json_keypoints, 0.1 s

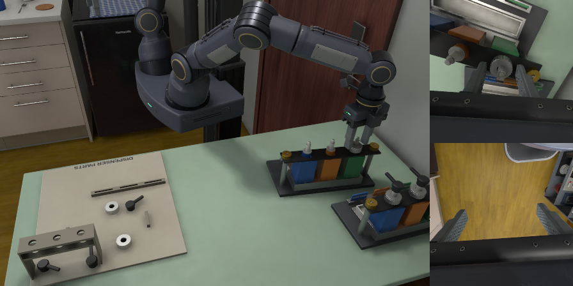R 250 -278 305, 0 0 -100, 0 100 0, 110. L -216 672 147, 1 1 -100, -100 10 -1, 46. Base. Camera 510 1196 775, -37 -69 -62, -88 47 1
{"right": {"points": [249.9, -278.3, 425.4, 249.9, -343.3, 305.5, 249.9, -213.3, 305.4]}, "left": {"points": [-217.2, 670.8, 267.5, -249.2, 675.5, 147.3, -183.6, 669.0, 147.7]}, "base": [0.0, 0.0, 0.000]}

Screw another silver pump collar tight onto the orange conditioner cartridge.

{"right": {"points": [249.9, -278.6, 425.4, 249.8, -343.5, 305.4, 249.8, -213.5, 305.4]}, "left": {"points": [-205.0, 669.4, 303.8, -237.0, 673.6, 183.6, -171.3, 667.8, 184.0]}}
